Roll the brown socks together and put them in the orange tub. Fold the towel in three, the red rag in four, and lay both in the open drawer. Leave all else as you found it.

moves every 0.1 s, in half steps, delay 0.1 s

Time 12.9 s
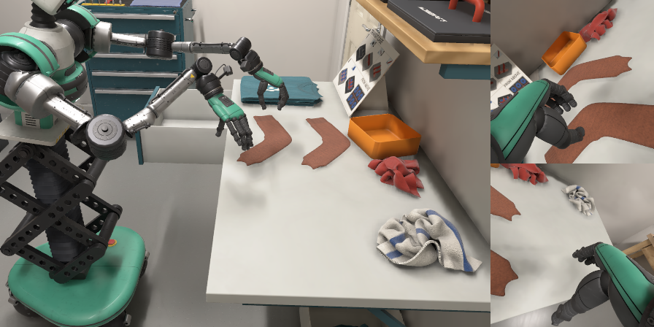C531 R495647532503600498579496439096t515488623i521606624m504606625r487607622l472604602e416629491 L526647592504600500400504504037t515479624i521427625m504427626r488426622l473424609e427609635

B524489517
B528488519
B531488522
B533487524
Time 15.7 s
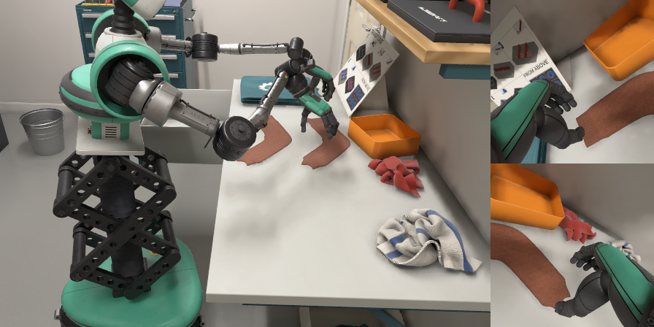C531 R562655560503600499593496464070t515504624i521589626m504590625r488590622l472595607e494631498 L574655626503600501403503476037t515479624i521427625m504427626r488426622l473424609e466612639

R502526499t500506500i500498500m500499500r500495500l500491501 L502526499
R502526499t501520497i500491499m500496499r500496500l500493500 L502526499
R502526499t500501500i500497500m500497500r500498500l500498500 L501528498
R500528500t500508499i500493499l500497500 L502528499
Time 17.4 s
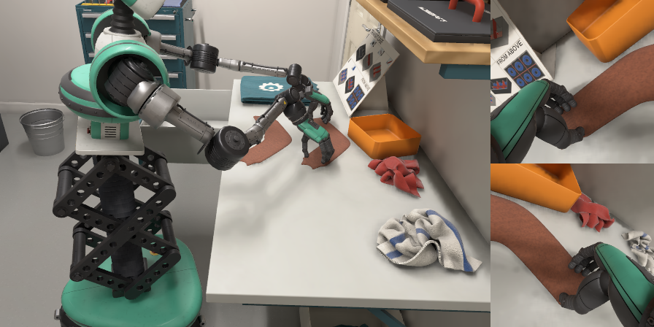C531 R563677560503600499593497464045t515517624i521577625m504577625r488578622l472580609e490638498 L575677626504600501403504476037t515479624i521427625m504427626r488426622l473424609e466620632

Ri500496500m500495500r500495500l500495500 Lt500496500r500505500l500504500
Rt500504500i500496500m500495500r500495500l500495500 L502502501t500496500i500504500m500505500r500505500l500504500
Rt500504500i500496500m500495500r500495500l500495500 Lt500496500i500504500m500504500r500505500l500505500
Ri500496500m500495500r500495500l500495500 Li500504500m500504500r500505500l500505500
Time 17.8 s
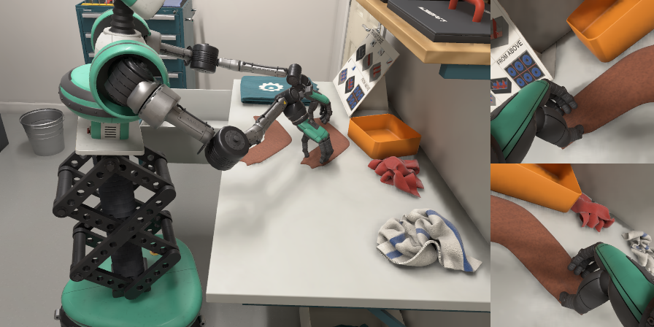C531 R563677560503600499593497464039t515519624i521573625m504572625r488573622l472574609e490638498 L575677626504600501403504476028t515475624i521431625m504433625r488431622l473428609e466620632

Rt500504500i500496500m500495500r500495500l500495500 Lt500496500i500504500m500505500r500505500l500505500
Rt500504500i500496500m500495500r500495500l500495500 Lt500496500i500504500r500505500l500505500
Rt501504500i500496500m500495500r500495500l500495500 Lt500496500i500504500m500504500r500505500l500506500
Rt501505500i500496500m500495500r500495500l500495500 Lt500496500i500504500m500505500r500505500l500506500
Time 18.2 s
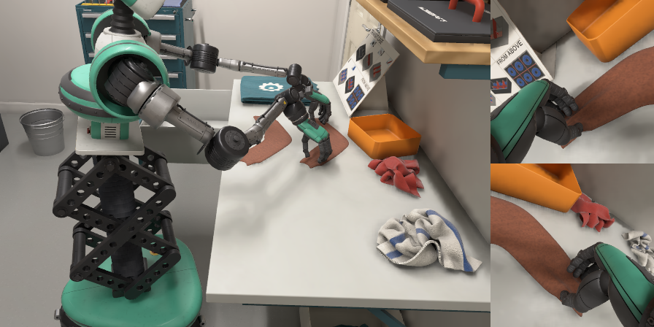C531 R563677560503600499593497464031t514521624i521568625m504566625r488566622l472568609e490638498 L575677626504600501403504476019t515471624i521436625m504438625r488438622l472434609e466620632

Ri500496500m500495500r500495500l500495500 Lt500496500i500504500r500505500l500506500
Rt500505500i500496500m500495500r500495500l500495500 Lt500496500i500504500m500505500r500505500l500506500
Rt500505500i500496500m500495500r500495500l500495500 Lt500495500i500504500m500505500r500505500l500506500
Rt500505500i500496500m500495500r500495500l500495500 Lt500495500i500505500m500505500r500505500l500506500
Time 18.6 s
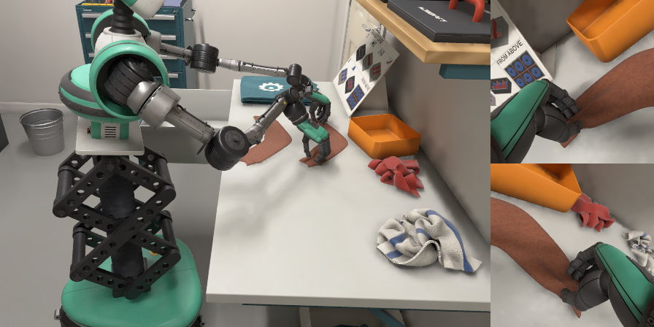C531 R563677560503600499593497464022t515525624i521563625m504560625r488560622l472562609e490638498 L575677626504600501403504476010t515467624i521441625m504443625r488444622l472442609e466620632

Rt500505500i500496500m500495500r500494500l500495500 Lt500495500i500505500m500505500r500505500l500506500
Rt500505500i500496500m500495500r500494500l500495500 Lt500495500i500505500m500505500r500506500l500506500
Rt501505500i500496500m500495500r500494500l501495500 Lt500494500i500506500m500505500
Rt501505500i500496500m500495500r500494500l501495500 Lt500493500i500506500m500506500
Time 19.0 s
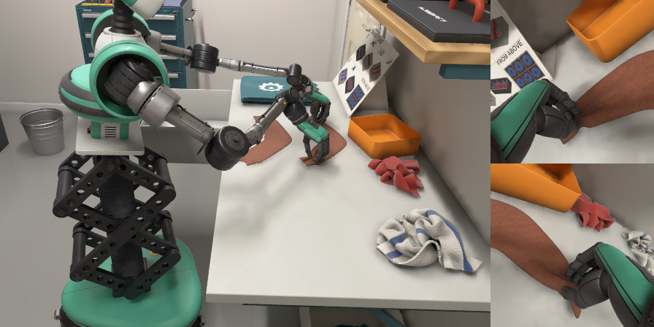C531 R563677560503600499593497464013t514529624i521559625m504555625r488554622l472557609e490638498 L575677626504600501403504476002t515463625i521445626m504448626r488449622l472448610e466620632

Rt501505500i500496500m500495500l501495500 Lt500492499i500507498m500505499
Rt500505500i500496500m500495500l500496500 Lt501486495i499508497m500505497
Rt500506500i500496500 Lt503469486i498517493m501510494
Rt500506500i500495500 Lt506455475i497525488m502514492
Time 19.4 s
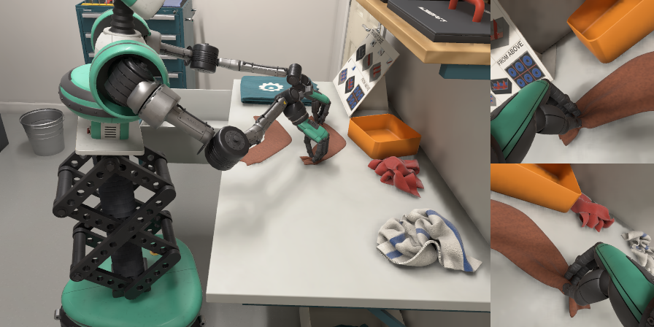C531 R563677560503600499593496464002t515534624i521553625m504549625r488548622l473550609e490638498 L575677626504600501403504476000t515462626i521448626m504450627r488453622l472451610e466620632

Rt500502499i500495499 Lt507452471i497527486m502514492
Rt500504499
Rt502521493i499491496m500494497
Rt504537484i498483492m501490495
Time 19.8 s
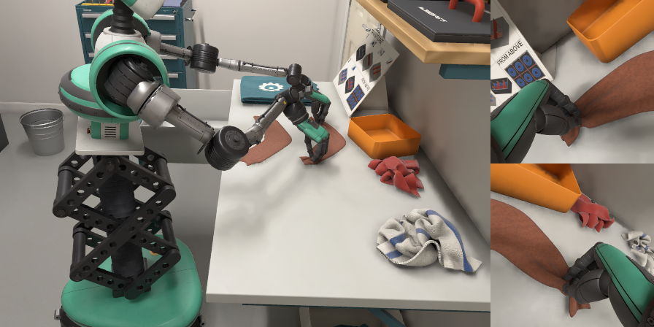C531 R563677560503600499593496464000t515534625i521550625m504548626r488547622l472549609e490638498 L575677626504600501403504476000t515461626i522448626m503453625r488453622l472451610e466620632

Rt507547474i498477488m502487492
hold
Ri497476487
Rt506543474
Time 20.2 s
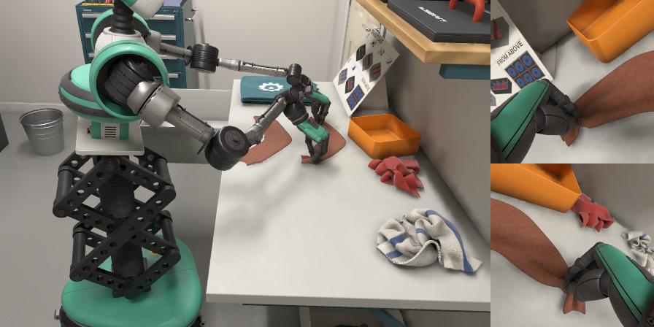C531 R563677560503600499593496464000t516538625i521551626m503547625r488547622l472549609e490638498 L575677626504600501403504476000t515461626i522448626m503453625r488453622l472451610e466620632

R500500500t506544473i497474486 L500498500
R494470498 L494468500
R488434499 L488432499
R482408497 L484408497e490474549
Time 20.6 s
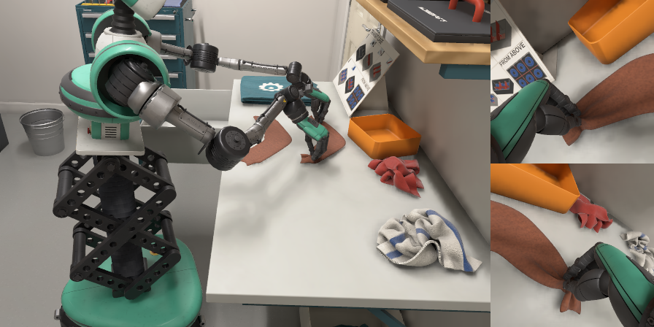C531 R562673560503600499593497464000t516539625i522552626m503546625r488547622l472549609e490638498 L574673626504600501403504476000t515461625i522448626m503453625r488453622l472451610e465620634

R478406498 L478404496e492468541
R472412496500498500500 L472412496e488474540
R466418496 L468416495e486478540
R456428494499494502500 L458428494499504504500
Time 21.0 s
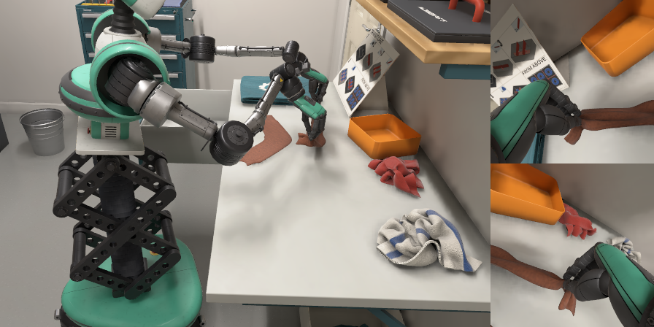C531 R558657559504600499593496464000t516539625i522552626m503546625r488547622l472549609e493633496 L570656625504600501403504476000t515461625i522448626m503453625r488453622l472451610e463614643

R446432493501492504500 L448430493498508506500
R436436490500488506500e506482479 L438436492498508506500
R434442491500488506500e512458464 L436444492498508506500
R456464494e513458468 L458464494
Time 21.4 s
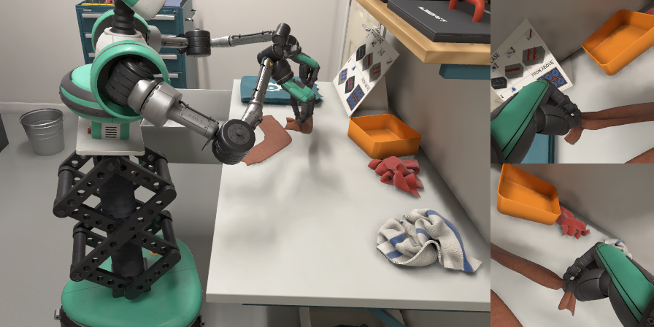C531 R545641558501600500596499471000t516539625i522552626m503546625r488547622l472549609e494631493 L558641624502600501402502481000t515461625i522448626m503453625r488453622l472451610e458612652

R482486497e506476485
hold
hold
hold
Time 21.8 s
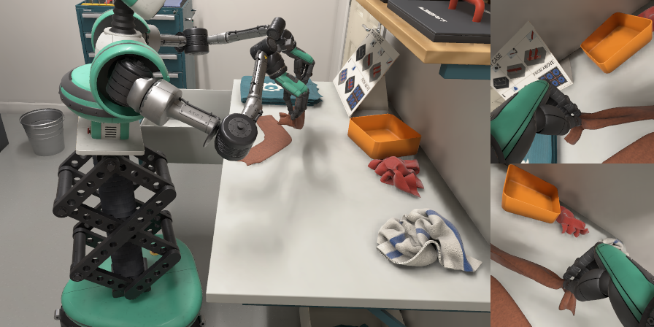C531 R542638557500600500596500472000t516539625i522552626m503546625r488547622l472549609e496625489 L555638623500600500402500482000t515461625i522448626m503453625r488453622l472451610e456611655

hold
L498498499
L498498499
hold
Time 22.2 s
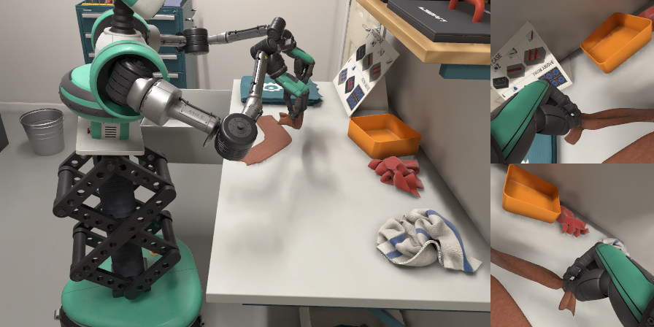C531 R541638557500600500596500472000t516539625i522552626m503546625r488547622l472549609e496625489 L555638623500600500402500482000t515461625i522448626m503453625r488453622l472451610e456611655

hold
hold
hold
hold
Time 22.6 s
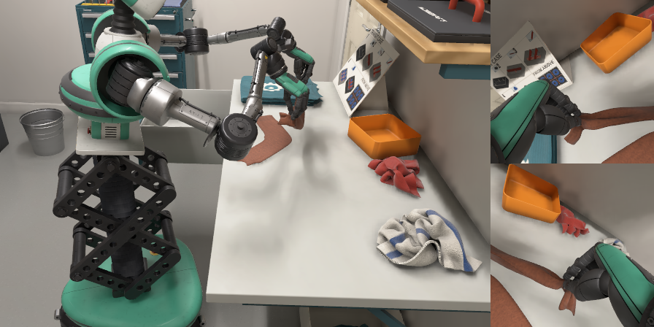C531 R542638557500600500596500472000t516539625i522552626m503546625r488547622l472549609e496625489 L555638623500600500402500482000t515461625i522448626m503453625r488453622l472451610e456611656

hold
hold
hold
hold
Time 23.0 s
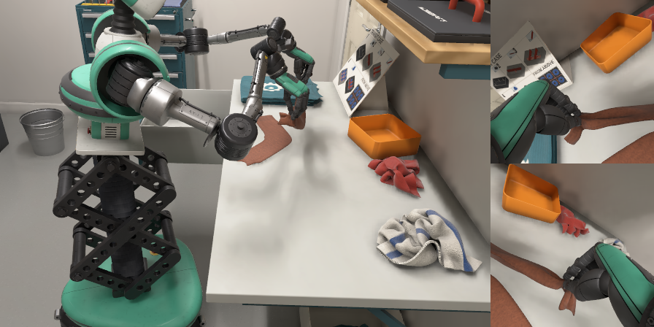C531 R542638557500600500596500472000t516539625i522552626m503546625r488547622l472549609e496625489 L555638623500600500402500482000t515461625i522448626m503453625r488453622l472451610e456611656

hold
hold
hold
hold
hold
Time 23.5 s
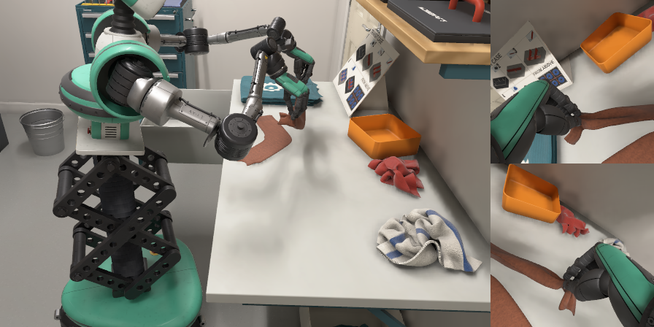C531 R542638557500600500596500472000t516539625i522552626m503546625r488547622l472549609e496625489 L555638623500600500402500482000t515461625i522448626m503453625r488453622l472451610e456611656

hold
R493540502501500498500 L496540501501500498500
R484580504499500496500 L487580502499500496500
R465590507497500495500 L465592507500500494500
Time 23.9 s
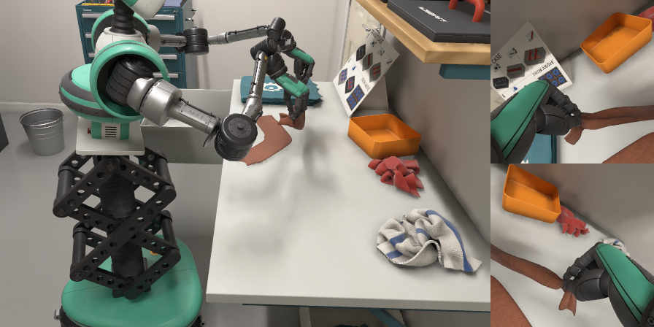C531 R541640557501600500596499472000t516539625i522552626m503546625r488547622l472549609e495626488 L554640623501600500402501482000t515461625i522448626m503453625r488453622l472451610e456612656

R443570511498500493500 L443572511502502494500
R421552515 L420554517502502494500
R408542517e488518497 L408544517e423518557
R407540519e505492497 L410540518m502512493e423508551
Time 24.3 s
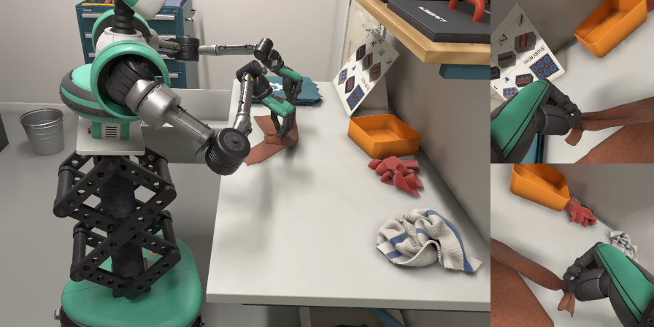C531 R531656559504600499596495472000t516539625i522552626m503546625r488547622l472549609e490635486 L544656625505600501402505483000t515461625i522448626m503453625r488453622l472451610e444621664

R418542516498500499500e515474498 L418544516e430506540
R437544511e510484501 L436546513
R452544509e501502504 L451546511
R459544507e494516507 L460544509
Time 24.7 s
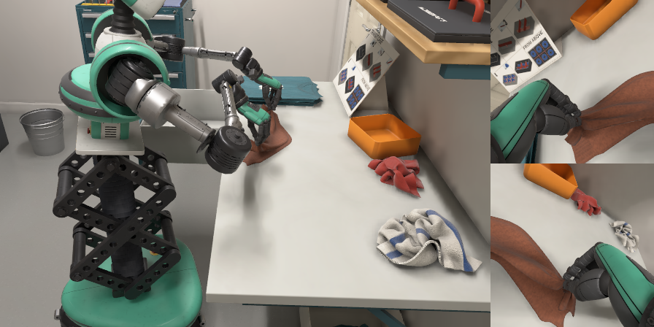C531 R516664563506600498596494472000t516539625i522552626m503546625r488547622l472549609e491632486 L529664628506600501402506483000t516461625i522448626m504452625r488453622l472451610e430623673

R465540507e492518506 L465540507
R478526504 L478526504
L491508502
hold
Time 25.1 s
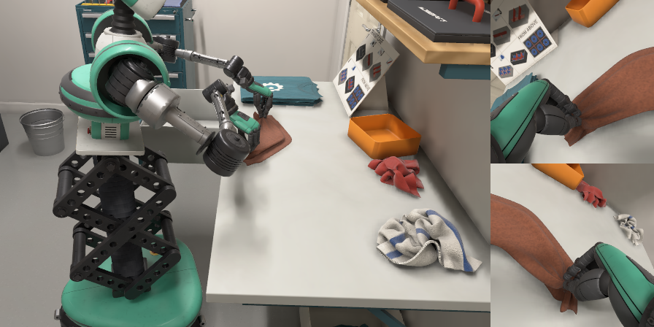C531 R508673564505600498596494472000t516539625i522552626m503546625r488547622l472549609e490635487 L521672630505600501402505483000t516461625i522448626m504452625r488453622l472451610e423624675

hold
L500500500
hold
R500500500 L500500500
L502502501
hold
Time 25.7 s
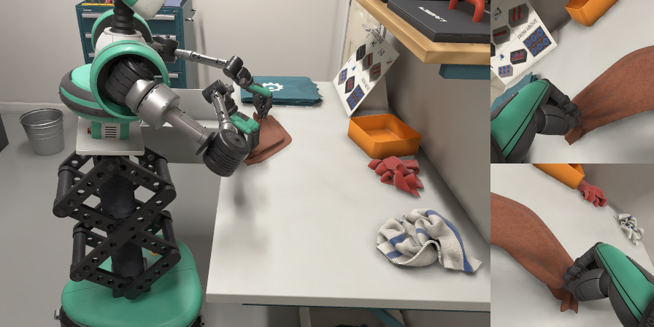C531 R507673564505600498596495472000t516539625i522552626m503546625r488547622l472549609e490635487 L520673630505600501402505483000t516461625i522448626m504452625r488453622l472451610e423624675

hold
hold
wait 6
R507502498t505541476i496475488m502490494l500501500 L506500500t506455473i497526487m501511493r500499500l500499500
R513502498t502524488i498490495m501503498r499509501l498509501 L513502498t503473486i498511495m500499497r499491501l498493501
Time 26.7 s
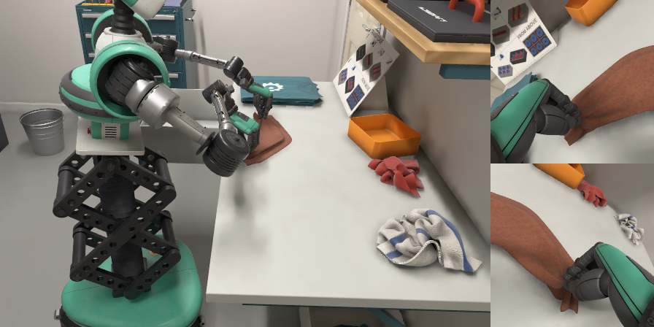C531 R507673564505600498596495472000t516539625i522552626m503546625r488547622l472549609e490635487 L521673630505600501402505483000t516461625i522448626m504452625r488453622l472451610e423624675

R513500498t499493499i499514501m500517501r499522501l498521502 L513500498t500503497i499489499m500485500r499477501l498481501
R509498498t498475500i500526500m500528502r500529500l500528500 Lt499522500i500478500m500474502r499474500l500474500
R502496501t499471501i499523499m500524500r500523500 L502494501t500527500i500478499m500478500r501482499
R500490500t499478501i500517498m501516499r501512499 L500488500t500523501i500482499m500483499r501490499
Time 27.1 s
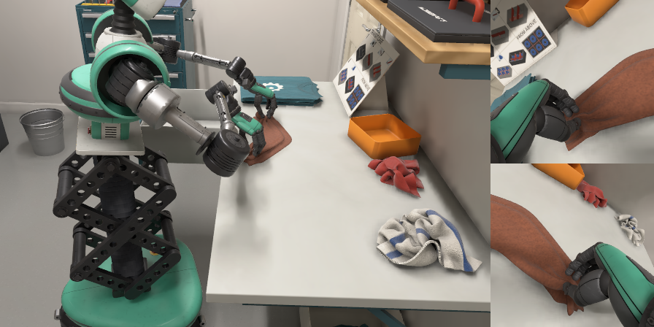C531 R510673564505600498596495472025t515528624i521568627m504567626r487571623l471572611e490635486 L523673630505600501402505483021t515469624i521434626m504434626r487430623l470430611e425625674

R498476501t500493500i499506499m500508499r501504499l501506499 L500472500t500508500i500493499m500493499r501495499l502493499
R500462500i500502500e520464502 L500454500t500501500i500498500l501496499
R498454499e531442501 L498440506
R499454496500494500500r500501500e529438492 L496436515500502500500i500501500l500499500
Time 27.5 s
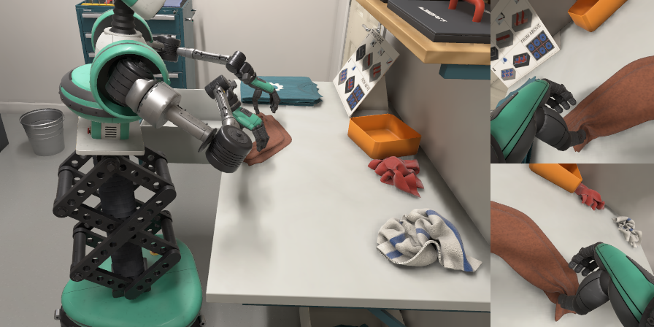C531 R510668564505600498596494472049t515515624i521579625m504578625r488578622l472581609e491632487 L523667630505600501402505483046t515484624i521422625m504423625r488423621l473421609e426623675

R494470492500474500500e513454468 L490446543500510500500
R491486489501456498500e496466443 L483456572499520502500
R487496486502446499500e481472428 L480460590499524502500
R487498486502444499500e473474419 L479460596499526502500
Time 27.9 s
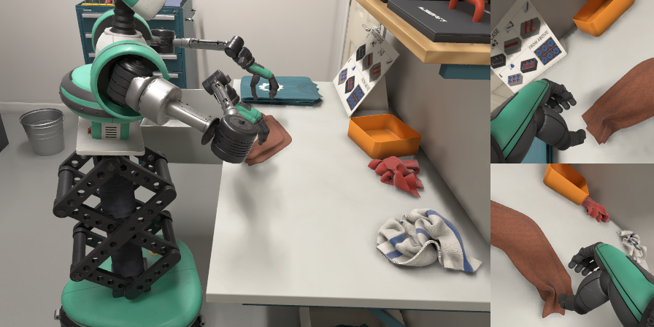C531 R508663562506600500600494493049t515515624i521579625m504579625r488579622l472581609e495622481 L520656640505600500400505492045t515484624i521423625m504423625r488423621l472420609e420617679

R488502484502444501500e468474422 L476464597501526504500
R488502484501444498500e463472425 L478464598501526502500
R490502485501444498500 L479466596501526502500
R490500485502444499500 L479464596499526502500
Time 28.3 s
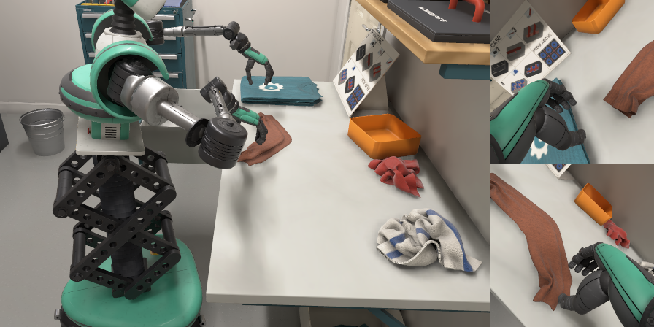C531 R506663560507600502596493528049t515515624i521579625m504579625r488579622l472581609e488616465 L516650658503600500400503508045t515484624i521423625m504423625r488423621l472420609e410610683

R488500484502444501500 L477466595499526504500
R488500484502444501500 L477466595501526504500
R489502487502444499500 L477466595501526502500
R491502487502448499500 L479468588501524502500
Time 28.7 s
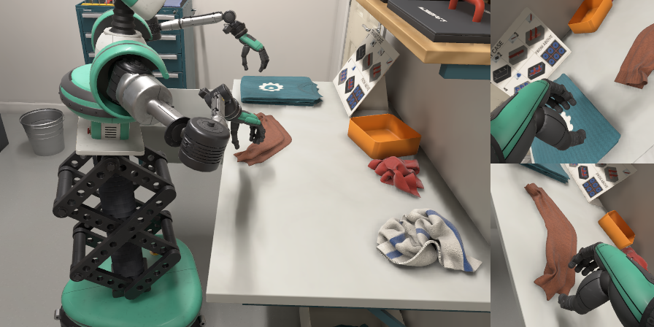C531 R504663556506600505573492567049t515515624i521579625m504579625r488579622l472581609e479611452 L511641680501600499404501529045t515484624i521423625m504423625r488423621l472420609e406607684

R495500490502466499500 L486480556501516502500
L496492522
hold
hold
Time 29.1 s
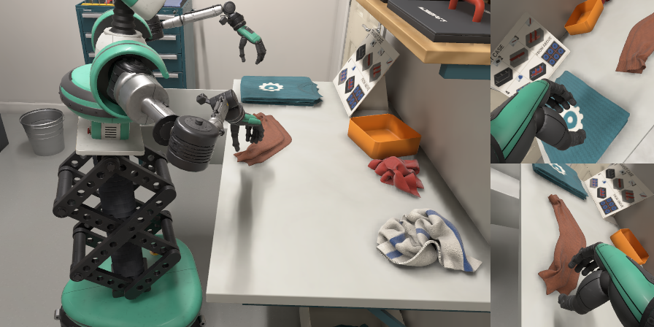C531 R503663555506600507558491581049t515515624i521579625m504579625r488579622l472581609e473607447 L509638690500600500407500538045t515484624i521423625m504423625r488423621l472420609e408606684

R501524502
R501548504500498500500
R501556504
R501546502500498500500
